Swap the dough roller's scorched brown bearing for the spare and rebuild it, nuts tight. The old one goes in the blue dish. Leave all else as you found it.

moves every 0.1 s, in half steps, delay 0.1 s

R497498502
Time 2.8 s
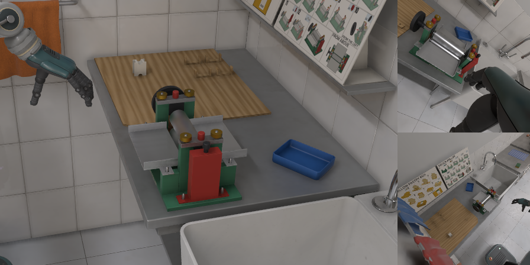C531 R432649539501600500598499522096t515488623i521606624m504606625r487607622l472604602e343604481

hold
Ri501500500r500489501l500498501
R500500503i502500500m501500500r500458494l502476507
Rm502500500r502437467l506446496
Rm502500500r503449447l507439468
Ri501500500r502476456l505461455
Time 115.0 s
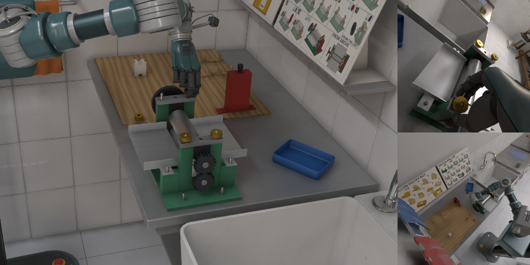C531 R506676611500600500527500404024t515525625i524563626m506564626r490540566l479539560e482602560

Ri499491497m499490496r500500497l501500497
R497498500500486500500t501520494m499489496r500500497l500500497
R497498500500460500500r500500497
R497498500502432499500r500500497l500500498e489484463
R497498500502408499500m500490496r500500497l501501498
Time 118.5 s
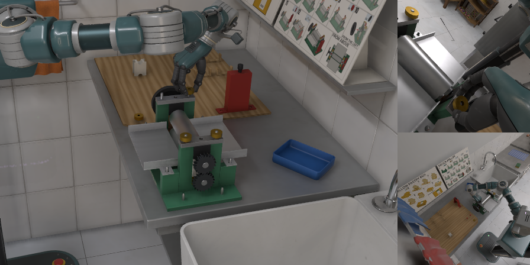C531 R505675611499600500415499448020t516528624i524563625m507563625r490543556l478542551e485614559

Rt500525491i498489496m499487494
R497496502t500526490
R497478502t500523492i498490497m499488495e496480505
R495460504t500522493i498492497m499489495e493462508
R482460516499512498500t501520494i499492498m499489496e492464506
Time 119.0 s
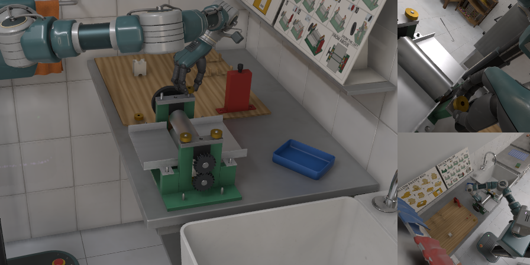C531 R506673611500600500415499448020t515528624i524563625m507564625r490543556l478542551e485613559

R468476530500526500500t501514497i499495499m499492497e498484507
R458492543500534500500t501513497i499496499e501498507
R454502548500538500500e501502504
R451506551500540500500t502515495i499494498m500491496e501502504
R451508551500540500500t502517495i499493498m500490496e502510499
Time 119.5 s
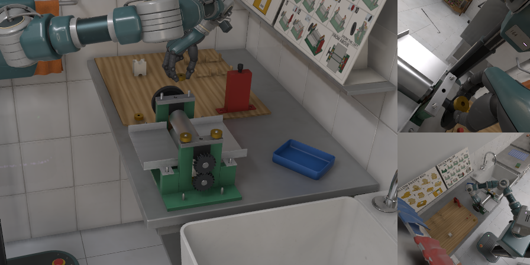C531 R498668619500600500406500467021t514527624i524563625m506564626r490543556l478542551e484608561

R450518549502540499500e505520496
R452534550502540499500e505524496
R452550550500540500500e504524499
R451560551500540500500e505526504
R451566551500542500500e505528504
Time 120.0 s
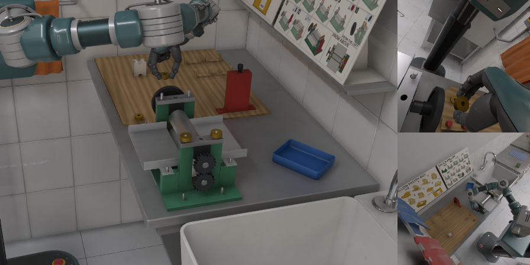C531 R487675632500600499400500502021t514528624i524563625m506564625r490543556l478542551e485611561

R450568549502542499500e505526506
R450570549502540499500e505528509
R451568551502540499500e505528516
R451570551502540499500e505530519
R451568551502540499500e504528525
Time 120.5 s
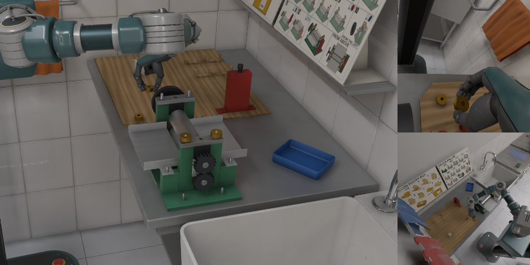C531 R475692645500600499407501537021t514528624i524563625m506564625r490543556l478542551e486618564

R451568548502538499500e502524526
R454564546502538499500e501518534
R464554535502528499500e501516530
R477542523502518499500e500514520
R490536510
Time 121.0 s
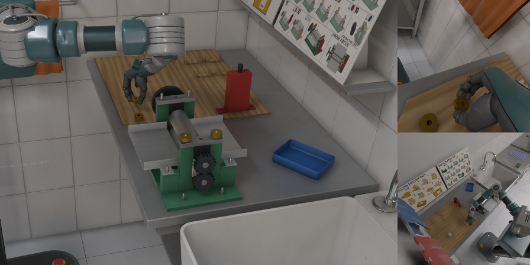C531 R464709656500600499424501565021t514528624i524563625m506564625r490543556l478542551e487622572

R495532504t503514496i499495498m499492497
R498522501t502512497m499493497
hold
Ri499495499
hold
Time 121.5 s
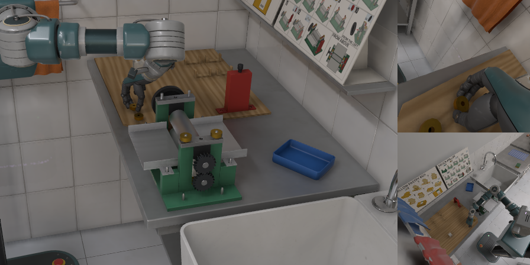C531 R463715658501600499426501567021t516527624i524563625m506564625r490543556l478542551e487626574

hold
hold
R497500500
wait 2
Rt500506499i500497499m500496499
Rt500501500i500499500m500499500
Rt500499500i500501500m500501500
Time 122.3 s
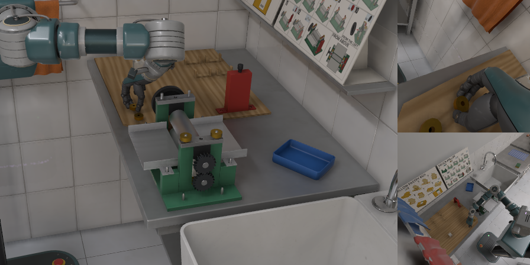C531 R463715657501600499426501567022t515527624i524564625m506564625r490543556l478542551e487626574

Rt500499500i500502500m500502500
Rt500498500i500503500m500503500
Rt500498500i500503500m500503500
Rt500493500i500507500m500508500r500499502l500499501
Rt500492500m501509500r500498506l501498505
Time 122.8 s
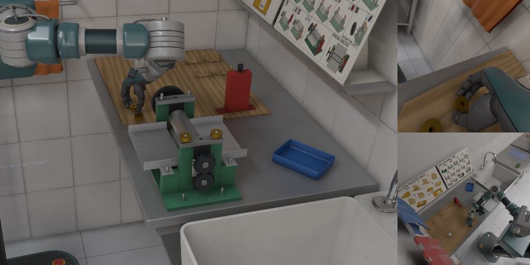C531 R463715657501600499426501567027t515525624i524567625m506567625r490543556l478542551e487626574

Ri500505500m501508500r500499504l500499504
Rt500497500m501505500r500497504l500499503
Rt500502500r500498504l500500502
hold
R497490500m500502500r500501504l501499504
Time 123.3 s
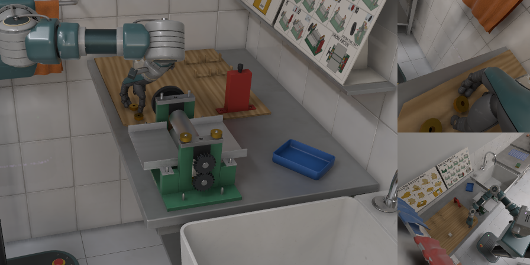C531 R463715657501600499426501567042t515518624i524573625m507576625r490540562l478540556e487626574

R497472500t500507499i500497500m500497500r500501501l501499502
R503446490500504500500t500512498i499494499m500494499r500501498l500500499e498464478
R509422473500508503500t501514497i499493498m499492498r500500497l501500497e497448457
R518406451500510503500t500495500i500503500m500499500r500500502l500500502
R524400433500514500500t499490502m500502501r500500502l500500502
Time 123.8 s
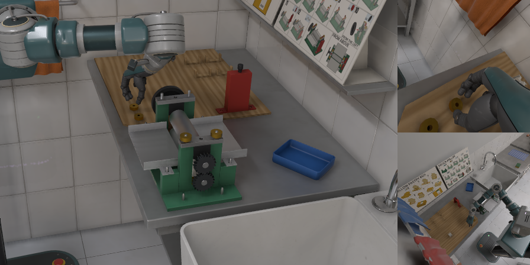C531 R464706655500600499428500569025t516530623i523568624m506572624r490540563l479539557e487619569

R527402424499520498500r500500502l500500503e473438394
R527400421498530501500r500500501e462438393
R527402421498538501500t500499500e453454384
R530406418498546501500e444472376
R534424407497560500500e431484372
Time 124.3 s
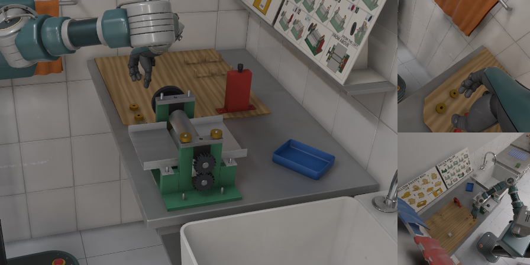C531 R471680635500600500444500583038t515520625i524573625m506573625r490540566l479539560e479604541

R539450397497578500500e416512360
R536472393498590501500e410550358
R536482396500596500500e407566377
R536488406497598500500e414564402
R533492416497598500500e425560429
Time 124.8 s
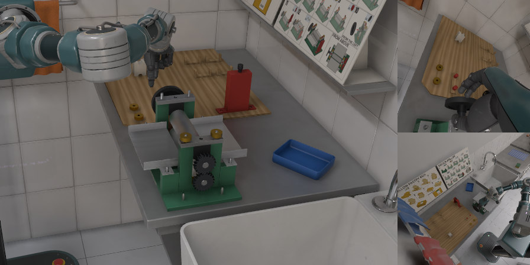C531 R481667609499600501510499599038t515520624i524573625m506573625r490540566l479539560e457610507

R530498421497600500500e435552446
R528500425497600500500
R528500428496600498500
R527500431496598498500
R525500435497598500500
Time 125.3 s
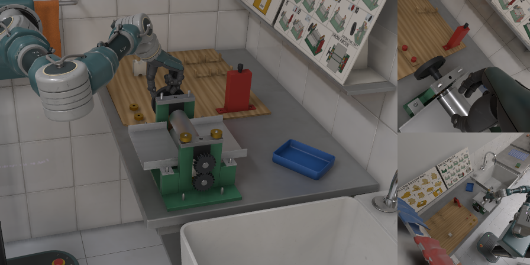C531 R489666588499600502583500555038t515520624i524573625m506573625r490540566l479539560e443621494

R524500436496600501500
R522500437496600501500e528472519
R525500440496600501500e535464526
R523500442496600501500e539464531
R521500443496598501500e539466533
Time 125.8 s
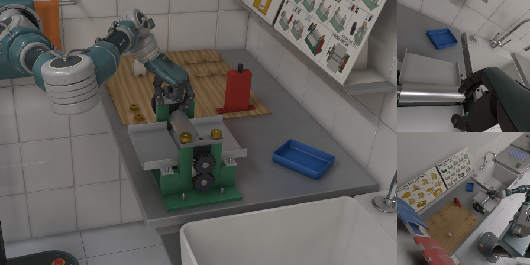C531 R495666571500600502596501471038t515520624i524573625m506573625r490540566l479539560e447617497

R521500446496598501500
R519500447496600501500
R518502448496600501500e532478531
R519506450496598501500e528480529
R515512458498586501500
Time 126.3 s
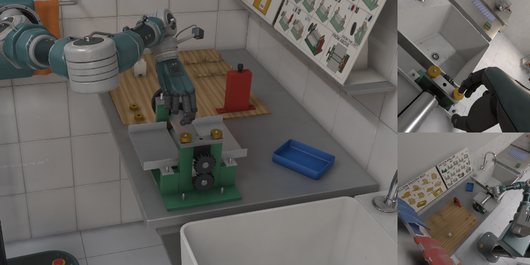C531 R501667556501600502539501408038t515520624i524573625m506573625r490540566l479539560e455611505

R511524471498562501500
R505534484498536501500
R499540493
R497534500
R497518502
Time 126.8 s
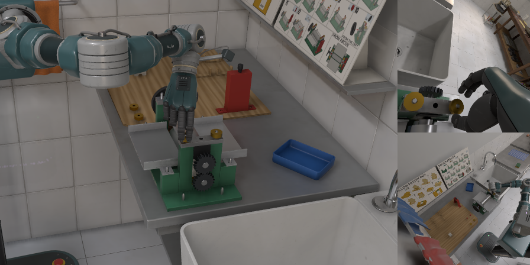C531 R504674549500600500491500400038t515520624i524573625m506573625r490540566l479539560e460611509

hold
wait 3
R497498502
R497496502
hold
hold
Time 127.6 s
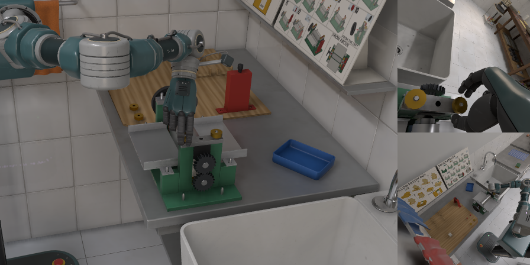C531 R504676549500600500492500400038t515520624i524573625m506573625r490540566l479539560e460612509

hold
Rt500506500i500496500m500495500
hold
Ri500496500
Rt500502500i500496500m500495500
Rt500499500i500496500
Ri500496500m500495500
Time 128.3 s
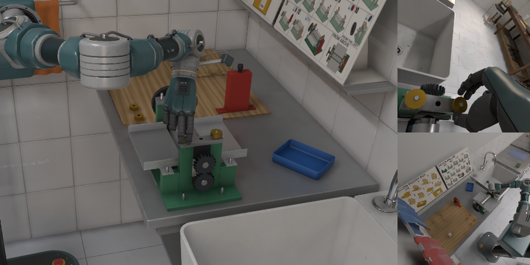C531 R504676549500600500492500400028t515525625i524568625m506568625r490540566l479539560e460612509

Ri500496500m500495500
Ri500496500m500495500
Rt500501500i500495500m500501500
Rt501506499i500499500m500498499
R498500504t501517496i499495498m500493497r500500498l500500498
Rt502522494i498491497m499489496r500500497l501500497
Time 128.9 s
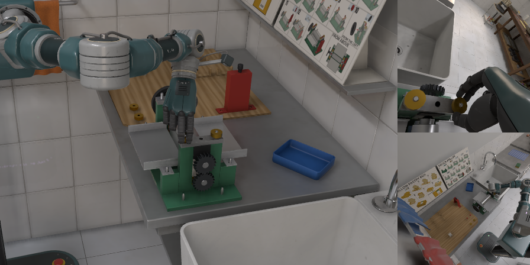C531 R504676549500600500492500400024t515524625i524563626m506564625r490540566l479539560e460612509

R497500502500488500500i498490497
R497500502502464499500m499488496r500500497l501501497
R497500502502434499500i499490497r500500497e466512466
R498500501502408499500t500522493i499488496m500488495l500500498
R500502503502394499500t499525492i498487495m500487494r500500497l500500498
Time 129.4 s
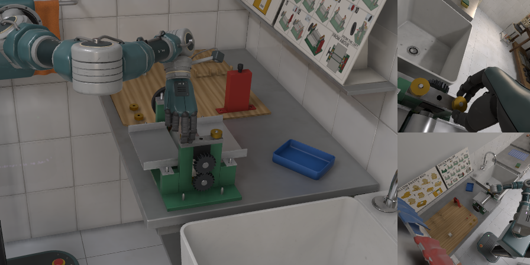C531 R504676549500600501524501403021t518527624i524563625m505562625r490540561l479540555e457613505

R498502504502390499500t499527490i498486495m500486493l500500498
R498500504502388499500r500500497l500501498
R496500505502388499500t499527490r500501498l500501498
R495500504500388497500
R495500504500390497500
